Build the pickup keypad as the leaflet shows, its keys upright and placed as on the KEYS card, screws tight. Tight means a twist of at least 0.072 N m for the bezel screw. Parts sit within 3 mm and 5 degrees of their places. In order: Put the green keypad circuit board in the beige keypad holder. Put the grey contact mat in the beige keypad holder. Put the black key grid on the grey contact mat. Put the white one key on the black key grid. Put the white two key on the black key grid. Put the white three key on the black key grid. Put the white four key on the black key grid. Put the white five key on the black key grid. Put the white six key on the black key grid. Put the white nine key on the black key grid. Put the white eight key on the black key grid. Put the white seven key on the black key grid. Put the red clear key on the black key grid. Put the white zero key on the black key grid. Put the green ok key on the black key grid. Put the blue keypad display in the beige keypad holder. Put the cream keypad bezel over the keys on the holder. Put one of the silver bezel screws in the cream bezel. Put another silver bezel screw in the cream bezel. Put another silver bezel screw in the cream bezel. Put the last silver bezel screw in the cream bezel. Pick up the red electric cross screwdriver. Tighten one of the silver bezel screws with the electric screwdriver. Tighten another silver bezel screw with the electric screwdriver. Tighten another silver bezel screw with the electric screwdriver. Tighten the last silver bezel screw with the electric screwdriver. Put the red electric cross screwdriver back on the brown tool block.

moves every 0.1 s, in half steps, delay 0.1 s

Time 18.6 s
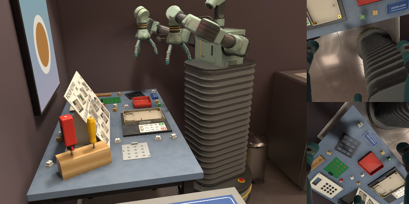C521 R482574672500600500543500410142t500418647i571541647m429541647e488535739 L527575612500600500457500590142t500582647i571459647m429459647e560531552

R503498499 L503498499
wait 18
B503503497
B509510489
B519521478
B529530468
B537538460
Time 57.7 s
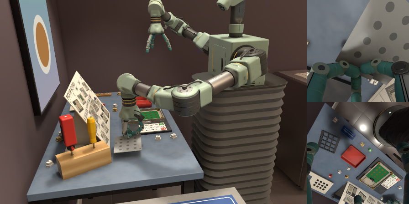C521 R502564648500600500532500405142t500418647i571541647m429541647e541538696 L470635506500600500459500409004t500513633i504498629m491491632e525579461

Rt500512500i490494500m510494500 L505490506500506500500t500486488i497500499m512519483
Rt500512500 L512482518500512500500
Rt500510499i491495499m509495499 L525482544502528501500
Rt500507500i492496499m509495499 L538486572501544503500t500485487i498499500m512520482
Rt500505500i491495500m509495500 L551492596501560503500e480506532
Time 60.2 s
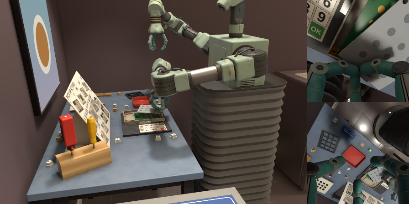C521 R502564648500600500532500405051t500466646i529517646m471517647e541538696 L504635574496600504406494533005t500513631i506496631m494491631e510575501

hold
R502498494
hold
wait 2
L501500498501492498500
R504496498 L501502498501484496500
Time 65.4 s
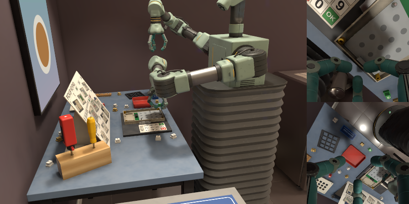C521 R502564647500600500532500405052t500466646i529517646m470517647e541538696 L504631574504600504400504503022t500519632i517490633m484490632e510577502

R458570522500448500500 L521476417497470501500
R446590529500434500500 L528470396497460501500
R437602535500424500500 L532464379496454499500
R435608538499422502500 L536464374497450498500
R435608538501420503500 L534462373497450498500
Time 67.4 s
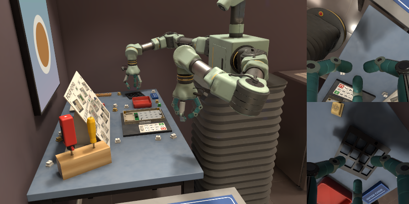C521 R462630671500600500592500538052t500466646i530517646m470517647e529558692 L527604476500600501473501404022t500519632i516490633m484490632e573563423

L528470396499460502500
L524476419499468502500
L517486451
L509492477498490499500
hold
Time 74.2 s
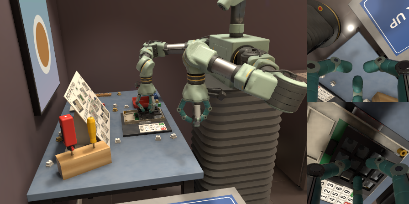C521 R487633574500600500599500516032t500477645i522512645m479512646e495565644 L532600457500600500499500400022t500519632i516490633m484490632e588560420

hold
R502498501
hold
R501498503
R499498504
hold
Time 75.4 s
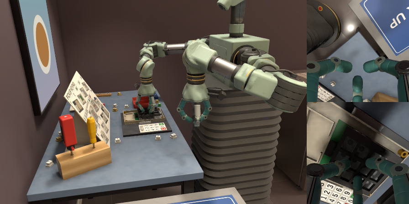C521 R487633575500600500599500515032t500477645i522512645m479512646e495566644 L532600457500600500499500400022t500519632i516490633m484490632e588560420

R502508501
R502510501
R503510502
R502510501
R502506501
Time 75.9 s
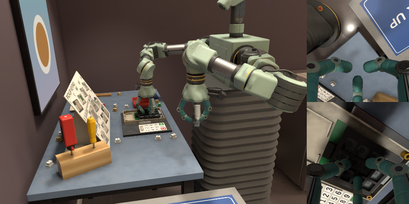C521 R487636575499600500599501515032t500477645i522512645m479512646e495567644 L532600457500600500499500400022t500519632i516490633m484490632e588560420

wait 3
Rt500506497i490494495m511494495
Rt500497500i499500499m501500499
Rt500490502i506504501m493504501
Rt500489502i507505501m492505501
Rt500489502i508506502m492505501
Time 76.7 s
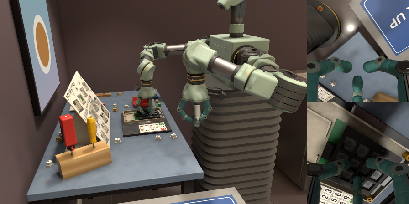C521 R487637575499600500599501515034t500475645i522512645m478512645e495568644 L532600457500600500499500400022t500519632i516490633m484490632e588560420

Ri504502501m496502501
Rt500499500m499501500
R502496504t500502500
R502484504i499500500
R502468504
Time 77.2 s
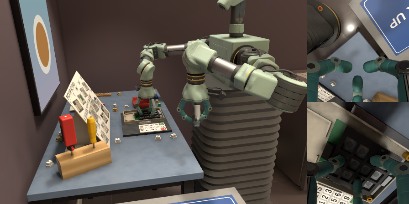C521 R487637575499600500599501515051t500466647i529517647m471517646e495568644 L532600457500600500499500400022t500519632i516490633m484490632e588560420

R502454501
R502448501
R502460501
hold
hold
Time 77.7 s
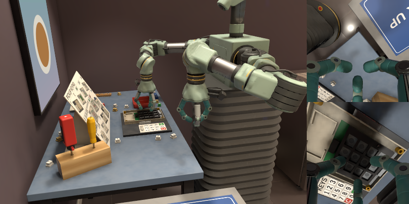C521 R487629575499600500599501515050t500467647i528517647m471517646e495562645 L532600457500600500499500400022t500519632i516490633m484490632e588560420

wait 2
Lt500502503i502499503m497499503
Lt500515511i514492511m486492511
Lt500537517i533481517m466481517
Lt500549512i547473511m453473511
Lt500546503i541476503m458476503
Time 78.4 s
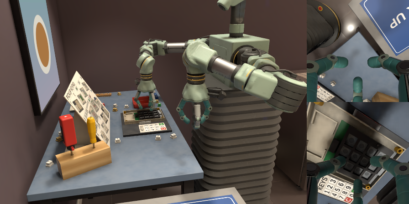C521 R487629575499600500599501515050t500467647i528517647m471517646e495562645 L532600457500600500499500400053t500534644i530483644m471483644e588560420

Lt500529497
Li511494497
hold
hold
L480492508499516504500
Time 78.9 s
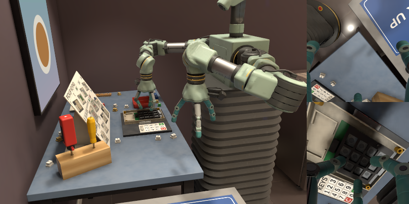C521 R487629575499600500599501515050t500467647i528517647m471517646e495562645 L532600457500600500499500400142t500581646i571459647m429459647e588560420

L455486513499532509500
L423478520496556512500
L401472524494570515500
L387468527493580517500
R502498504 L383468529490584518500
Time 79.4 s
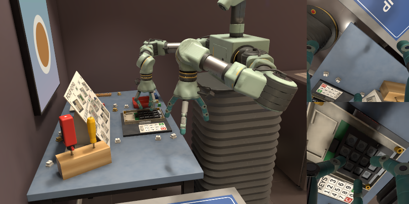C521 R487629575499600500599501515050t500467647i528517647m471517646e495562645 L521597460494600500473498404142t500582646i571459646m429459647e579560421

L380468529486584520500
L380468529484584520500
L380466529482584519500
L380468529480584518500
L380468529478584519500
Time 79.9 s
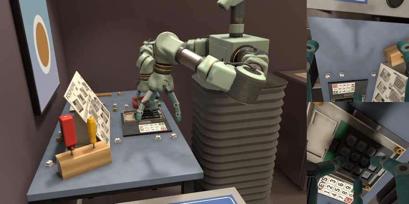C521 R487629575499600500599501515050t500467647i528517647m471517646e495562645 L495591466481598499424484437142t500582646i571459646m429459647e561555428

L380468529476582520500
L383468529475582519500
L383468529472582520500
L381468528469580517500
L381468528466580518500
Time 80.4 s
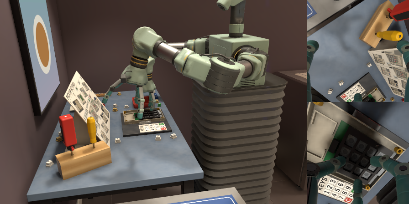C521 R487629575499600500599501515050t500467647i528517647m471517646e495562645 L467584472466594498406466500142t500582646i571459646m429459647e543549439

L380468529463578518500
L380468529463578518500
L380468529460576519500
L381468528459576518500
L383468529456574518500
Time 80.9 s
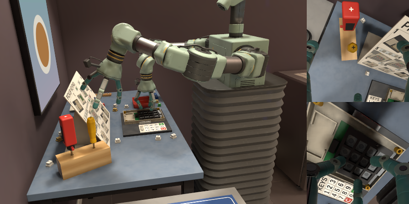C521 R487629575499600500599501515050t500467647i528517647m471517646e495562645 L444579477455589497424464553142t500582646i571459646m429459647e532545451

L387470527455572515500
L402474522461560514500
L424478518468546512500
L456486511480528508500
hold
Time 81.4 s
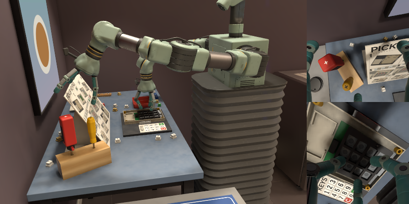C521 R487629575499600500599501515050t500467647i528517647m471517646e495562645 L421573483445583496462479590142t500582646i571459646m429459647e521541468

L497496501
hold
hold
hold
R502494501e498490499 L504494501
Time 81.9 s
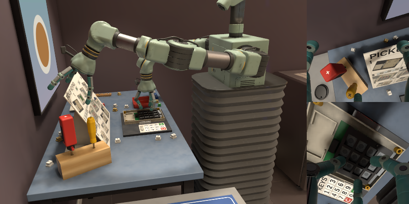C521 R487629575499600500599501515050t500467647i528517647m471517646e495562645 L418573483443582496468482593142t500582646i571459646m429459647e519541471

R503484499e499482497 L504484501e494494508
R503468499e499468497 L504466501e494478508
R503448499e499454497 L504448501e494456508
R503436499e499440497 L506434502e493442510
R502426501e498432499 L506426502e495434514
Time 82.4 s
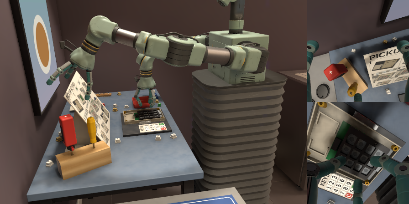C521 R487622575499600499599501515050t500467647i528517647m471517646e495555645 L418566483443582496468482593142t500582646i571459646m429459647e519535471

R502426501e498432499 L504426501e494436515
R502430501e498438499 L503430502e494438513
R503438499e499442497 L504438501e495444511
R503442499e499446497 L504440501e495446511
R503446499e499448497 L504444501e494450508
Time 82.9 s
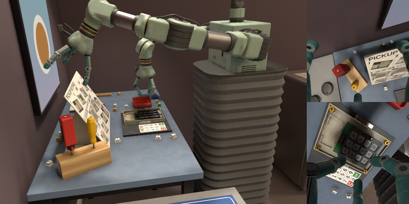C521 R487609575499600499599501515050t500467647i528517647m471517646e495544645 L418553484443582496468482593142t500582646i571459646m429459647e519524472

R504446501e498448499 L504446501e494450508
R503450502e498452499 L504450501e495452507
R503462502e499460497 L504462501e494460505
R502478501 L504478501e494478508
hold
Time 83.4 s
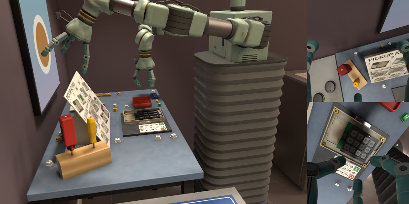C521 R487599575499600500599501515050t500467647i528517647m471517646e495533645 L418543483443582496468482593142t500582646i571459646m429459647e519513471

hold
hold
hold
hold
hold
hold
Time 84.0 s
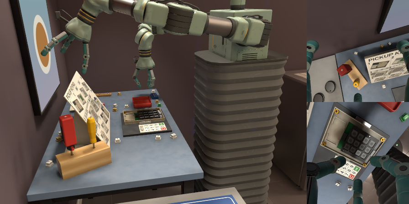C521 R486599575499600500599501515050t500467647i528517647m471517646e495532645 L418543483443582496468482593142t500582646i571459646m429459647e519512471

L507496497 B500500499
L508496496 B500500497
L508496491 B500501496
L511496488499498502500 B500501495
L514496483499496502500 B500501494
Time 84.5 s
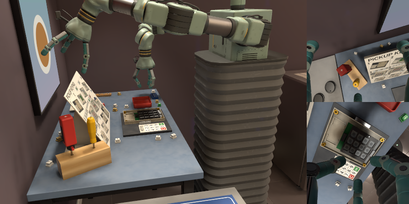C521 R487599576499600499599501515050t500467647i528517647m471517646e496532645 L418543484443582496468482593142t500582646i571459646m429459647e519512471

L518496478 B500501492
L519496476500496500500 B500501491
L519496472500494500500 B501501490
L520496470500494500500 B501501488
L521496466500494500500 B500501487
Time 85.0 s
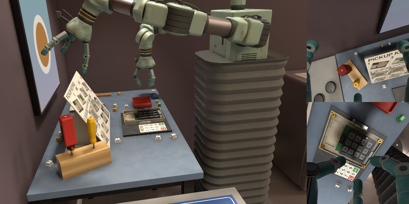C521 R487598579499600500599501511050t500467647i528517647m471517646e499531649 L418542484442581496468482593142t500582646i571459646m429459647e518512467

L525498464500494500500 B500502486
L528496459500492500500 B500502485
L530496457500492500500 B501502484
L530498453500490500500 B501502483
L531496451500490500500 B501502482
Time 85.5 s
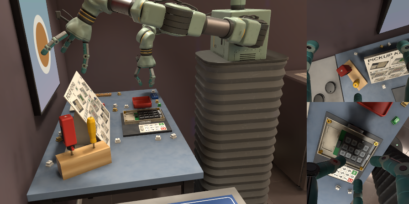C521 R488598583499600500600501507050t500467647i528517647m471517646e502531652 L418542484442582496469482593142t500582646i571459646m429459647e517512465

L531498448500490500500 B500502481
L535496446500490500500 B500502480
L536496445500490500500 B500503479
L538496441500490500500 B501503478
L538498438500490500500 B501503478
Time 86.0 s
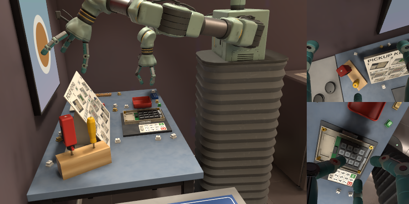C521 R489599591499600500600501499050t500467647i528517647m471517646e510531659 L418542484442581496469482593142t500582646i571459646m429459647e515512459

L537498436500488500500 B501502477
L537498436500488500500 B500503476
L541496436500488500500 B500503476
L543496435500488500500 B501503475
L545496431500488500500 B501503475
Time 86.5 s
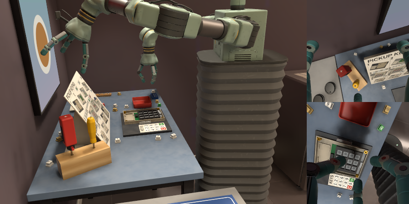C521 R491599598499600500600501491050t500467647i528517647m471517646e516532663 L417543484442581496469482593142t500582646i571459646m429459647e513513456

L542496432501488498500 B501503474
R502498501 L542498429501488498500 B500503474
L542496429500486500500 B501503474
L544496429498486499500 B501503474
L544496429500486500500 B501503474
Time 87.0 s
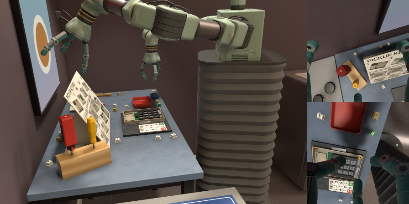C521 R495599606499600500598501482050t500467647i528517647m471517646e526532669 L417543484442582497469482593142t500582646i571459646m429459647e511514452

L544496429500486500500 B500503474
L544496429500486500500 B500503474
L544496429498488499500 B501503474
L543496430500488500500 B501503474
L542498432500488500500 B501503474
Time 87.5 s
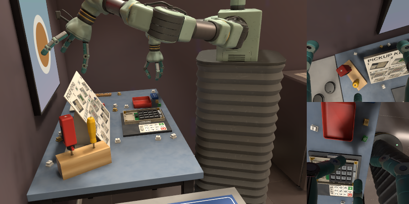C521 R499598614499600500596501473050t500467647i528517647m471517646e536532674 L418542484442581496469482593142t500582646i571459646m429459647e508515449

L542498432500486500500 B501503475
L542496432500486500500 B501503475
L542496432500488500500 B500503476
L541496434500488500500 B500503476
L541496436498488499500 B501503477
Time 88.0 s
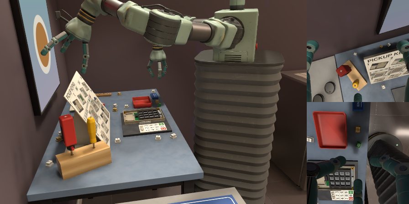C521 R504599622499600500593501463050t500467647i528517647m471517646e548532679 L417543484442581497469482593142t500582646i571459646m429459647e506517445

L539496437498488499500 B501503477
L535496442498490499500 B500502478
L534496443500490500500 B500502479
L536496445500490500500 B501502480
L535496446500490500500 B501503481
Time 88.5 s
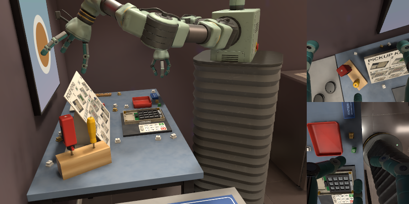C521 R508599628499600500590501457050t500467647i528517647m471517646e555532681 L418543484442582496469482593142t500582646i571459646m429459647e504519445

L531498448500490500500 B500502482
L531496451500490500500 B500502482
L530496453500490500500 B501502483
L528494459500492500500 B501502485
L524498461500494500500 B500502486
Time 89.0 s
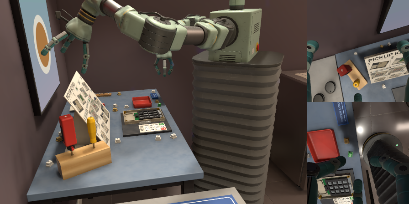C521 R513598633499600500587501451050t500467647i528517647m471517646e563532683 L418542483442582496468482593142t500582646i571459646m429459647e502522444

L523496463500494500500 B500502487
L524496465500494500500 B500501488
L522496469500494500500 B500501489
L519496476500494500500 B500501490
L516496480 B501501492
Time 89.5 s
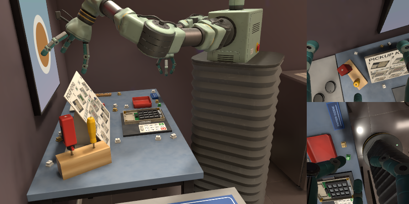C521 R516598636499600500585501447050t500467647i528517647m471517646e568532684 L418543483442582496468482593142t500582646i571459646m429459647e501524444

L514496480500496500500 B501501494
L511496484 B500501495
L509496487 B500501495
L510496490500498500500
hold
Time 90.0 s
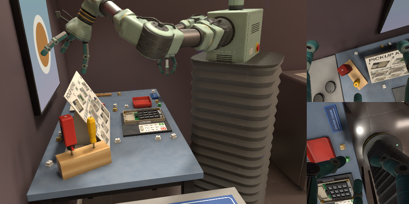C521 R517599638499600500583501445050t500467647i528517647m471517646e571532684 L418543483442582496468482593142t500582646i571459646m429459647e500525443

L506496502 B500500499
L504496505
L505498503 B500500497
L507498497 B500501496
L511498491500498500500 B500501495
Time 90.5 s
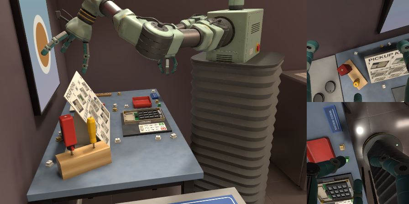C521 R518598638499600500583501444050t500467647i528517647m471517646e572532684 L418543484442582496468482593142t500582646i571459646m429459647e499525444

L513496485 B500501494
L516496480500496500500 B499501493
L518494478499496502500 B499502491
L520494475499494502500 B500502490
L521496473500494500500 B500503488
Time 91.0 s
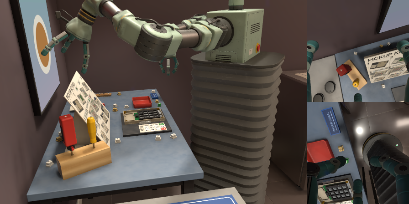C521 R520598639499600500582501442050t500467647i528517647m471517646e574532684 L418543484442582496468482593142t500582646i571459646m429459647e499526444

L520496470500494500500 B500503487
L523498467500494500500 B500503486
L526496462500492500500 B500503486
L529496462500492500500 B500503484
L531496458500492500500 B500503483
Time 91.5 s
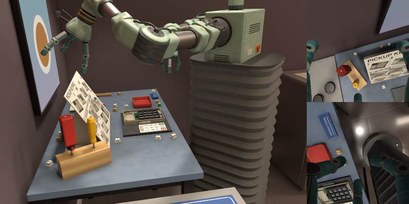C521 R523598642499600500579501439050t500467647i528517647m471517646e579532683 L417543484442582497469482593142t500582646i571459646m429459647e497529444

L531496456500492500500 B500504482
L532496454498490499500 B500504481
L533496452498490499500 B500504480
L535498449500490500500e526518484 B500504480
L536496447500490500500e528524480 B500505479
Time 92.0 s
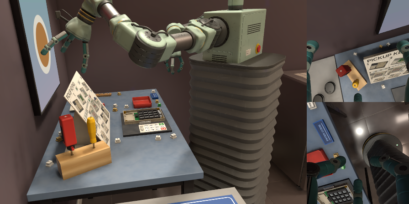C521 R528598645499600501575501434050t500467647i528517647m471517646e587532683 L417543485443582496469482593142t500582646i571459646m429459647e494531445

L539496444500488500500 B500505478
L539496444500488500500 B500504477
L540498442500488500500 B500504476
L541496441500488500500 B500505476
L541496441500488500500 B500506476
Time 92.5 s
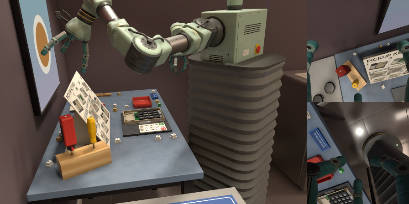C521 R535598648499600501569501427050t500467647i528517647m471517646e598532681 L417543485442582497469482593142t500582646i571459646m429459647e490536446

L541498436500488500500 B500505475
L541498434500488500500e540514474 B500505474
L544496436500488500500 B500505474
L544496436500488500500 B500506474
L544496436498486499500 B499505474
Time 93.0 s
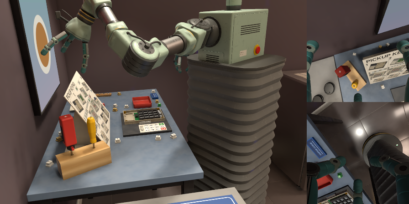C521 R542599651499600501562501421050t500467647i528517647m471517646e608532678 L417543486442582497470482593142t500582646i571459646m429459647e488539447

L544496433498486499500 B499505474
L544496433500486500500 B500505474
L544496433500486500500 B500506474
L543498435500488500500 B500506474
L543498435500488500500e547510474 B500505474
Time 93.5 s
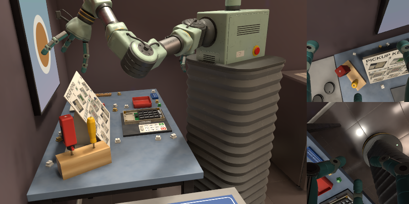C521 R550598653499600501554501416050t500467647i528517647m471517646e618532673 L417542486442582497469482593142t500582646i571459646m429459647e487540448

L544496433500488500500 B500505474
L544496436500486500500 B500505474
L544496436500486500500 B500505475
L541498436500488500500 B500505476
L540496438500488500500e546506476 B500505476
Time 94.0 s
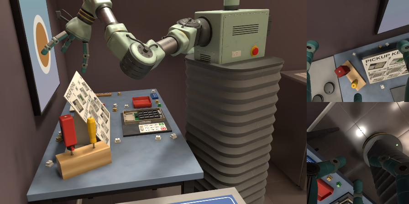C521 R558598655499600501546501411050t500467647i528517647m471517646e628532669 L417543486442582497469482593142t500582646i571459646m429459647e487541449

L539496437500488500500e545506477 B500505476
L536496440500488500500e545504477 B500505477
L538496441500488500500e544502479 B500505478
L539498444500490500500e544506479 B500505478
L537498446500490500500 B500504479
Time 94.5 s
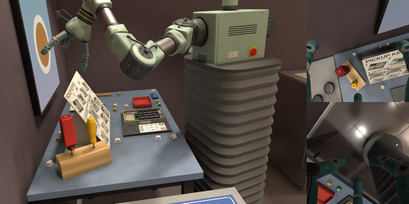C521 R564598656499600501539501408050t500467647i528517647m471517646e634532665 L417542486442582497469482593142t500582646i571459646m429459647e486542451

L534498448499490502500 B500504480
L532496449499490502500 B500504481
L531496451500490500500 B500504481
L529498454500492500500 B500503482
L528498456500492500500 B500503484
